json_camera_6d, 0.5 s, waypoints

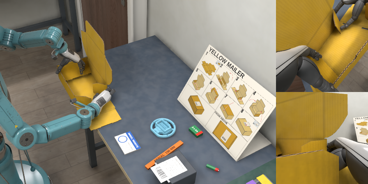R -165 12 1799, -6 -14 99, 81 -58 -4, 36, tips 31 25 122, 21 75 125, 4 76 126. L -333 -99 1850, -27 72 64, -91 2 -41, 96, tips 17 12 123, 21 -105 124, 5 -107 125. Base. Camera 1214, 0 -75 -66
{"right": {"position": [-0.165, 0.012, 1.799], "rotation": [-0.580, -0.801, -0.149, 0.813, -0.582, -0.038], "gripper": 0.036, "thumb": [0.031, 0.025, 0.122], "index": [0.021, 0.075, 0.125], "middle": [0.004, 0.076, 0.126]}, "left": {"position": [-0.333, -0.099, 1.850], "rotation": [0.306, 0.694, -0.652, -0.913, 0.020, -0.407], "gripper": 0.096, "thumb": [0.017, 0.012, 0.123], "index": [0.021, -0.105, 0.124], "middle": [0.005, -0.107, 0.125]}, "base": [0.000, 0.000, 0.000]}

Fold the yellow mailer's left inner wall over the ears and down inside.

{"right": {"position": [-0.166, 0.023, 1.810], "rotation": [-0.592, -0.796, -0.128, 0.805, -0.592, -0.039], "gripper": 0.044, "thumb": [0.016, 0.016, 0.124], "index": [0.021, 0.074, 0.125], "middle": [0.004, 0.075, 0.125]}, "left": {"position": [-0.343, -0.097, 1.868], "rotation": [0.309, 0.748, -0.587, -0.804, -0.125, -0.582], "gripper": 0.089, "thumb": [0.015, 0.009, 0.124], "index": [0.021, -0.105, 0.124], "middle": [0.004, -0.105, 0.126]}, "base": [0.000, 0.000, 0.000]}
